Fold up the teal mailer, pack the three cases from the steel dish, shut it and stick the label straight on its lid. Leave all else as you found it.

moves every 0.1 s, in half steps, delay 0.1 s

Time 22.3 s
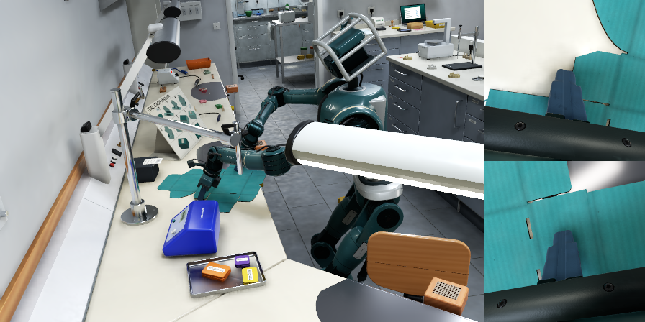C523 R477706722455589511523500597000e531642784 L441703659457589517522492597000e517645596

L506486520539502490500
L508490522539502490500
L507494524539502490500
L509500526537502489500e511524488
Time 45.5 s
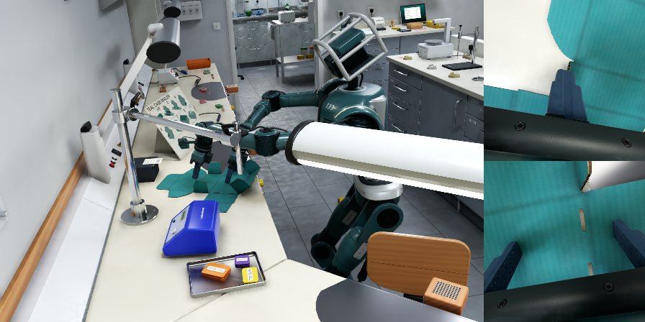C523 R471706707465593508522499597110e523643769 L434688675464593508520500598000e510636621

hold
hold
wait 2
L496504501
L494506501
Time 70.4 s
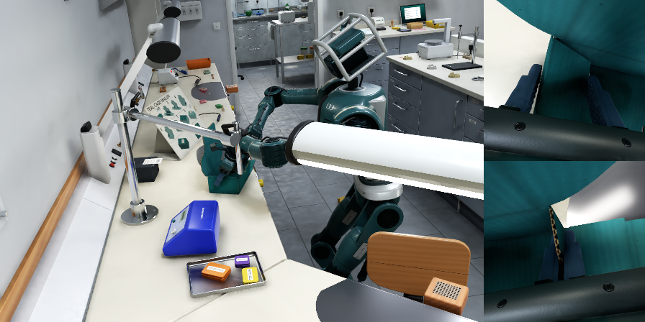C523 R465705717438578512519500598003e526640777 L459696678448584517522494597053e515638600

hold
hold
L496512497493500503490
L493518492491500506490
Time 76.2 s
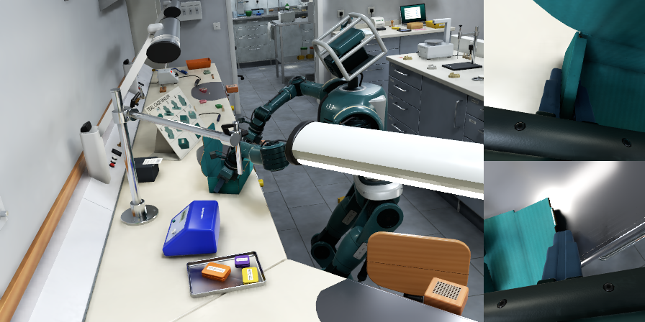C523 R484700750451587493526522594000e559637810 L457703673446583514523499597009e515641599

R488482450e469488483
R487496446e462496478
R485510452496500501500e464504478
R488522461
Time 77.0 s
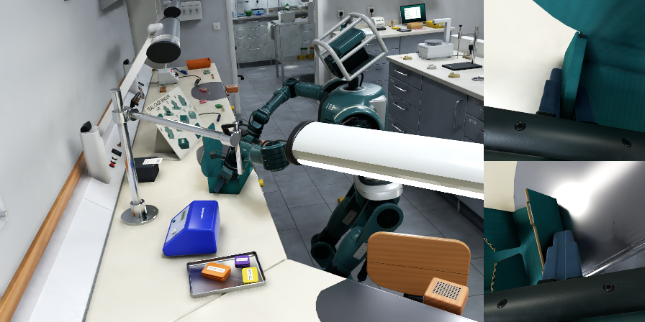C523 R481703736450586490525525593000e548639803 L457703673446583513523499597009e515641599

R496472489506500499500
R493468484513500499500
R492466480517498495500
R491462476520500494500
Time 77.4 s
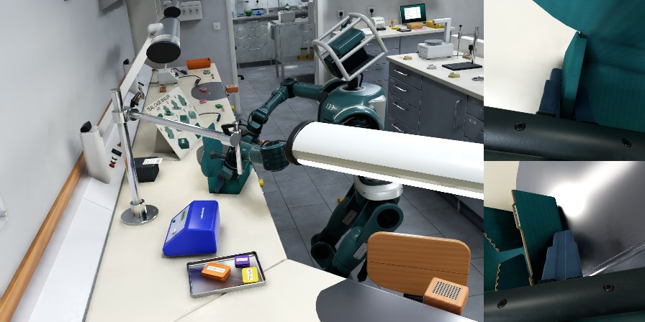C523 R481698734451587495526520595000e545637801 L457703673446583513523499597009e515641599

R490462471524500495500
R490466471524500495500e454464447
R493478482515500495500
hold
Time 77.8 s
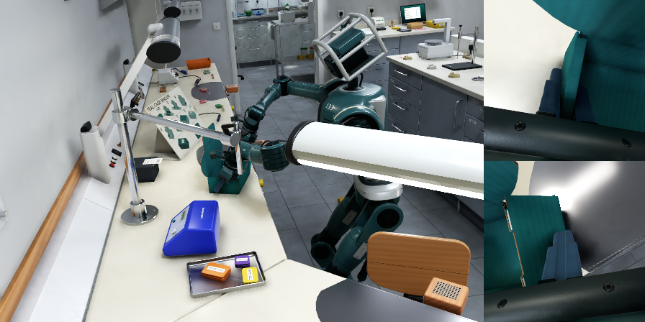C523 R479690729456589510526503597000e536630791 L457703673446583513523499597009e515641599

hold
hold
hold
R495494493500500502540
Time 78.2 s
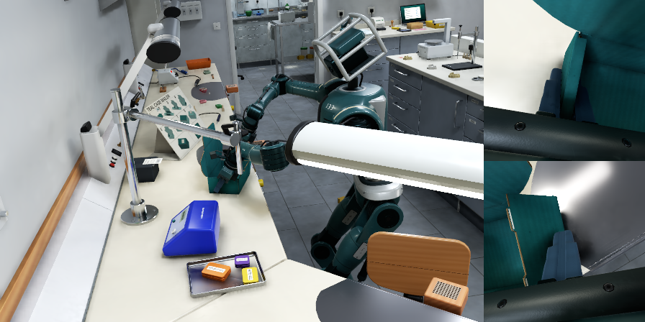C523 R479689728456589512526500597000e535629789 L457703673446583513523499597009e515641599

R494486489500500500540
R494484489500500500540
R494488489500500500540
R492492488500500500536
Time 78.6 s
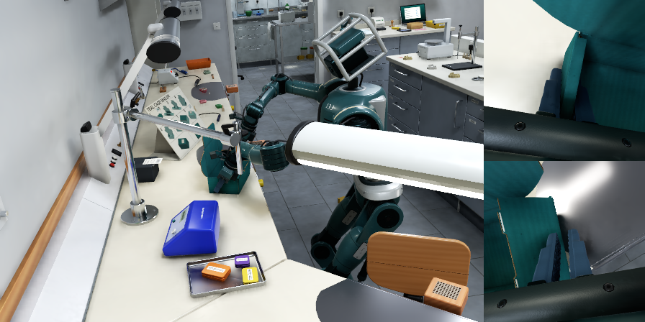C523 R478687726456589512526500597021e533628788 L457703673446583513523499597009e515641599

R493494486
R492494482
R491498474498500502500
R489504465487500503500
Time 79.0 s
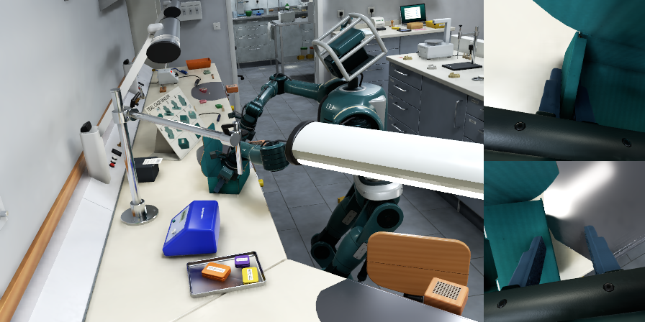C523 R477685722456589512526500597052e531627784 L457703673446583513523499597009e515641599

R486510460478500506500
R485512462472500508500
R485516466469500510500
R485524474476500509500e507526514
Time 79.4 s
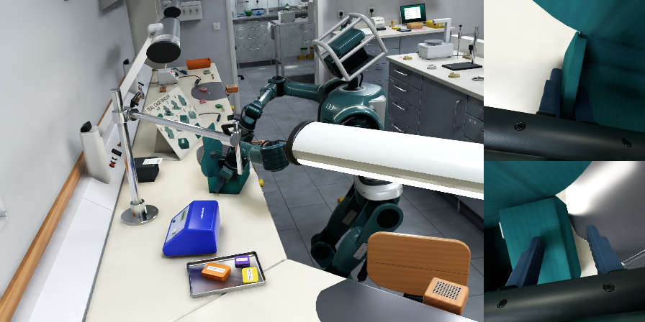C523 R475686714452587497526517595052e531632785 L457703673446583513523499597009e515641599

R483530482486500509500e501522504
R484536490505502507500e487514483
R482540498523502505500e474504460
R481540502533502501500
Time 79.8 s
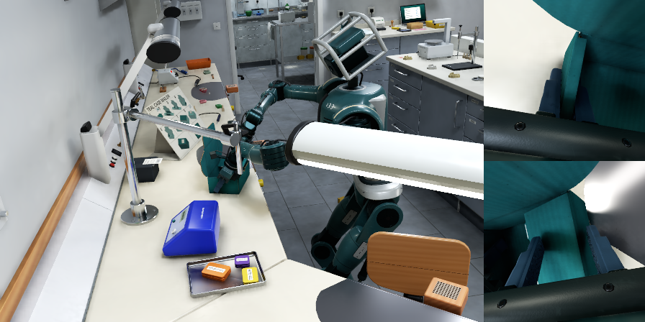C523 R472693711446584494525523594052e529635782 L457703673446583513523499597009e515641599

R483536503533502499500
R491524502520500500500
hold
hold
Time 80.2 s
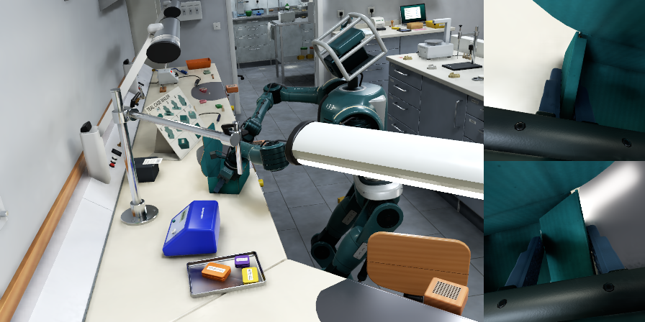C523 R469699711446583509525505597053e525636775 L457703673446583513523499597009e515641599

hold
R496510507506502499490
R497516514510502500490
R498512518508500500460
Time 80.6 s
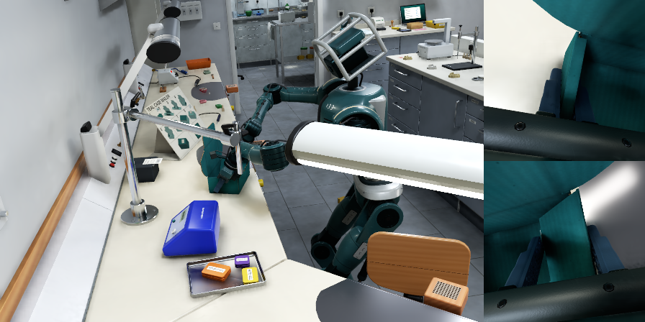C523 R469699711446583511525504597051e525636774 L457703673446583514523499597009e515641599

R500504520504500501463
R500502518
R500502518
R501502515
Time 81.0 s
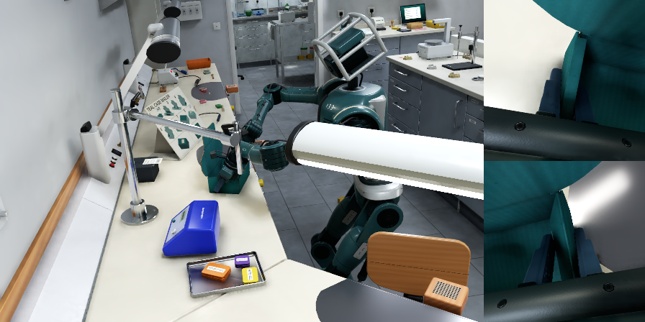C523 R470701715446583514525501597018e526636776 L457703674446583513523499597009e515641599

R500502510
R498514508
R498526508
R498536508
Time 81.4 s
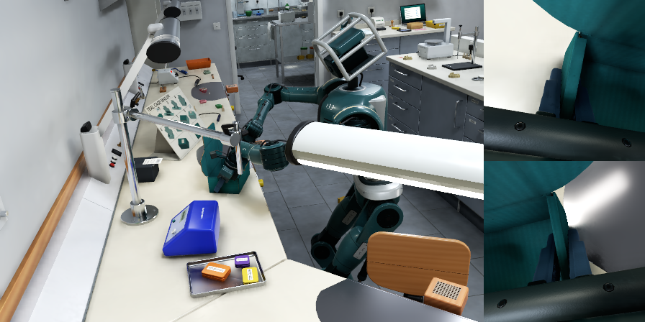C523 R470701716445582513525501597010e526637777 L457703674446583514523499597009e515641599

R498548508e497516493
R499554506
R499552504
R501552504
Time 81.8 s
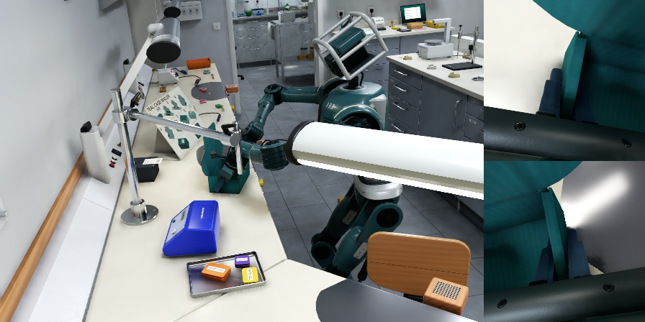C523 R470704716444581514525500597010e526637777 L457702674446583513523499597009e515641600

hold
hold
R497542505
hold
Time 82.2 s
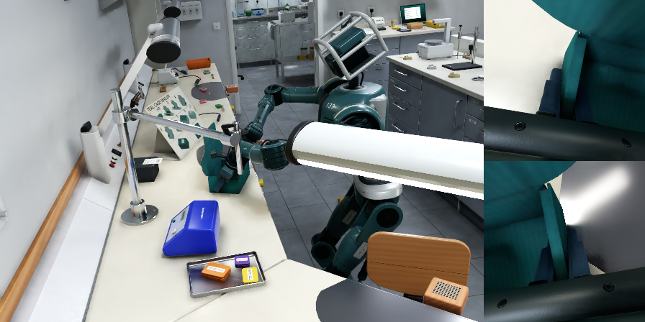C523 R470705716446583513525501597010e526638777 L457702674446583513523499597009e515641600

hold
R497542505502502500511 L496516497498500502540
L496516497498500502540
L496516497500500502540
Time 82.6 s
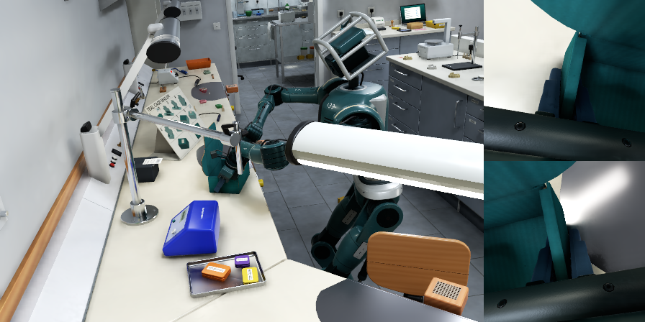C523 R471705716448584513525501597021e526638777 L457703674446583513523500597020e515641600

L496516499500500502540
L496516499500500502540
L496516499500500502537
hold
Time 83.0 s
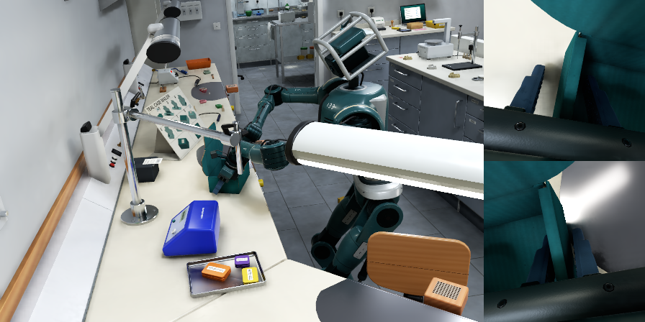C523 R471705716448585513525501597021e526638777 L457703674446583513523499597051e515641600

hold
hold
L496516497
L496512499
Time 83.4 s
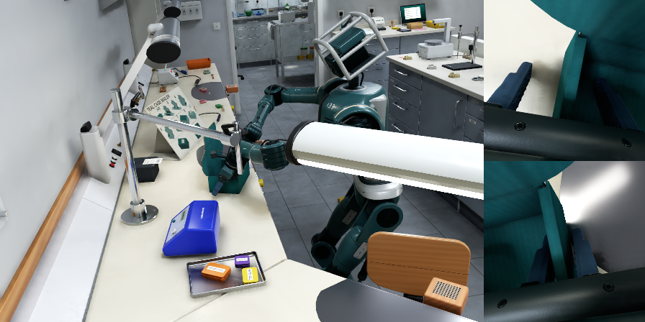C523 R471705716448585513525501597021e526638777 L457703674446583513523499597075e515641600

L498502502
L506480499500500500500
L517448495500502498500
R494526507 L524426491499502496500
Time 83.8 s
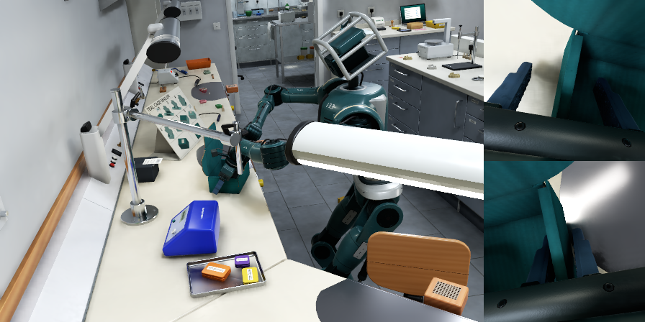C523 R471705716448585512525501597021e526638777 L460697673447584514524499597075e516638598

R495504503503500507500 L531422488495502493500
R504476501501500504500 L534432474496504491500e517454467
R515444495502500502500 L541446449496504489500
R529420490500500500500e506452509 L548464424495502487500
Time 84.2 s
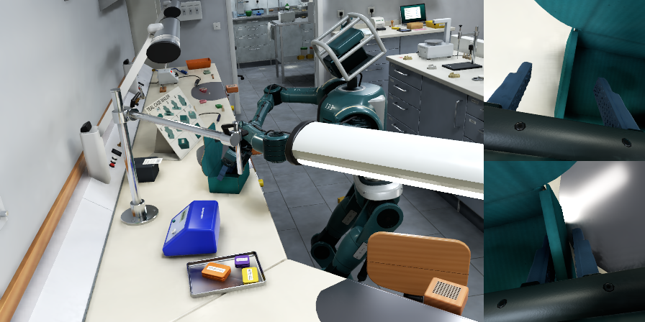C523 R472700716449585513525500597021e526636778 L467682667453587513526500597075e520629590

R533416490498498498500e510446512 L547482410495502485500
R526430501498490498500 L546496405497502485500
R516446512497476504500 L545500401497502485500
R508466518494468507500 L545500403495502485500
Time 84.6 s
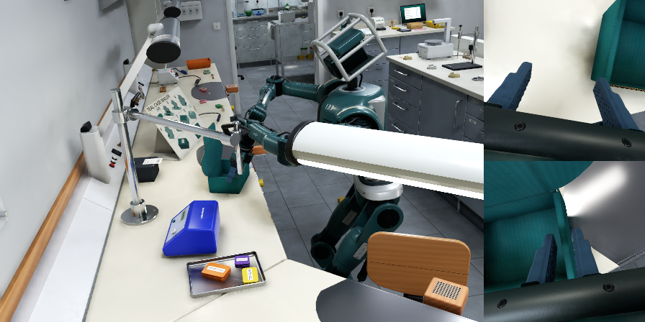C523 R478684716448585507516502599021e531627783 L478680647462592511528500596075e532629573

R501482523494466509500 L547498403495502485500
R497492524494466511500 L547498403495502485500e571502441
R495494523494464511500 L547500402495504485500e574502448
R495496525494464509500 L545500403496504489500e580510451
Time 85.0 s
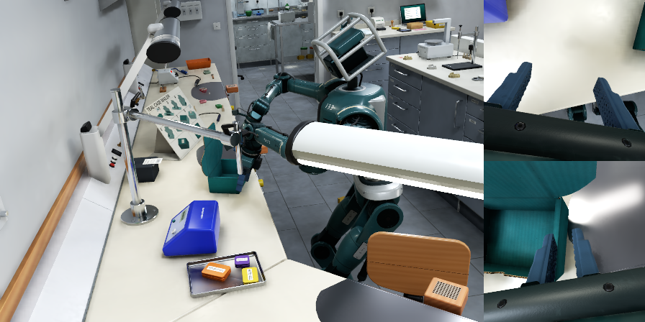C523 R478681721442581488490507599021e541628796 L488679626472596509530500595075e547629561

R495496525494466509500 L545502403497504493500e587516455
R495494523494466511500 L543504403499504496500
R495496523494466511500 L543508401499504496500
R495496523494466509500 L541508402500504498500
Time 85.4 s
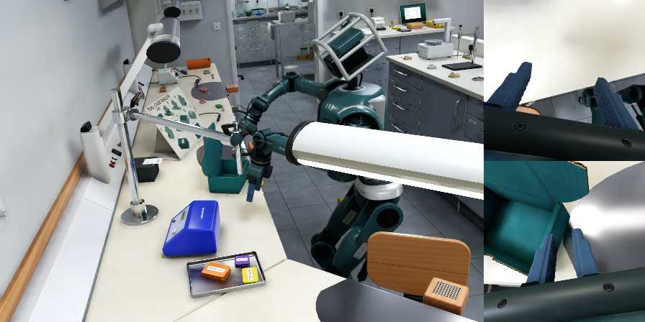C523 R477680726442576469464510593021e551631805 L497680605475597509533500594075e567633552

R495494525494466509500 L539508402500506500500
R495494525494466511500 L529506400500506500500
R495494523496464511500 L513506399500506498500
R495496523496464511500 L501506396498506498500
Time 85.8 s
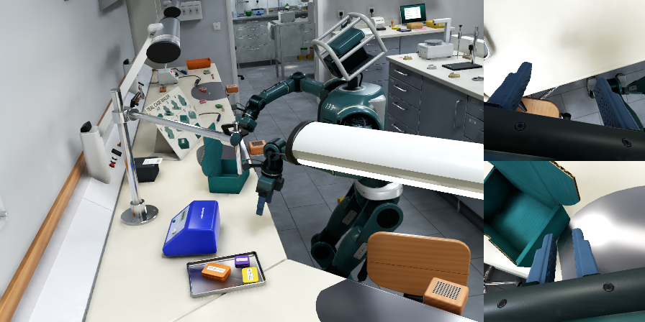C523 R476678732447570451441511580021e559633810 L503681583476596510537499593075e585637549

R495496525494466511500 L494508392498506500500
R495494525494466511500 L478508399500506500500
R495494525496464511500 L456508409500506500500
R493494525496464511500 L438510418498506500500
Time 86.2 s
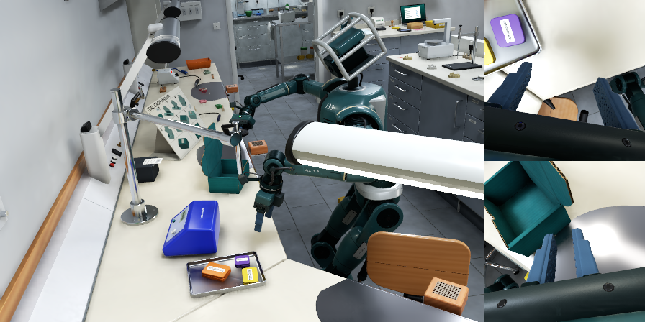C523 R474677737457563436421509561021e563637811 L498682561477597512541499591075e586637549

R495494523494464511500 L428510424498504500500
R497494522494464511500 L421508428498504502500
R495496523496466511500e480512490 L419510430498504502500
R496496522496468509500e478504489 L424510433498504502500
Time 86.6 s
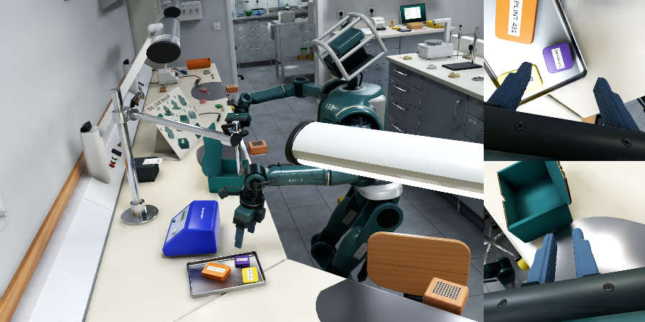C523 R473676742471557423408504538021e560641810 L483684545477597512545499589075e569635551

R496494520494470509500e487498493 L429508438498504500500e405486533
R496494518494472509500e475514484 L438506446500504500500
R498496512497482505500e480514488 L458496467e441494531
R499504504e493504496 L486504491498500502500e480504508
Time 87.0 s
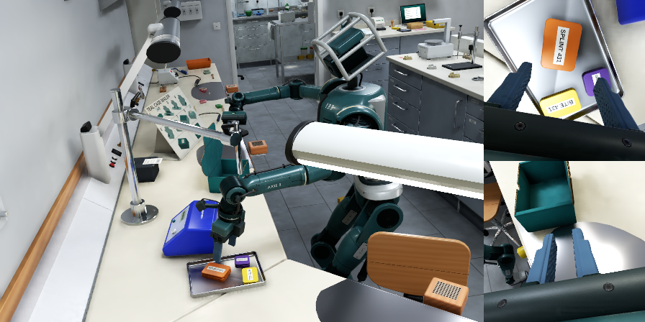C523 R473674746483552417402500520021e556643808 L470685534478597513547499588075e551633558

L498502500
hold
L498500502
hold
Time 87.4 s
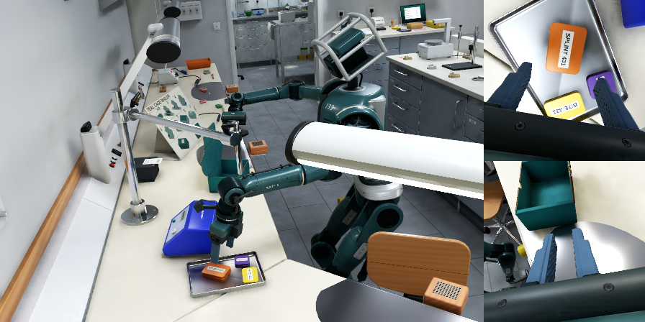C523 R473674746483553417402500520021e556642808 L470686534477597512547500588075e551633558

L491516504500498500493
L477542514500494500500
L470558516500492500500
L474558515500492500500
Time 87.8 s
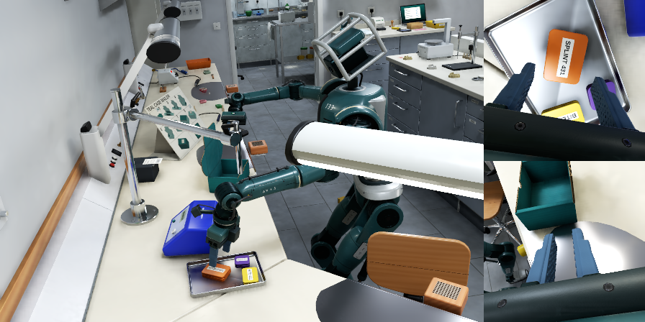C523 R473675746483553417402500520021e556642808 L466693536477597512544500590068e547636560

L484550509
L493542505
L500528500
L500512500
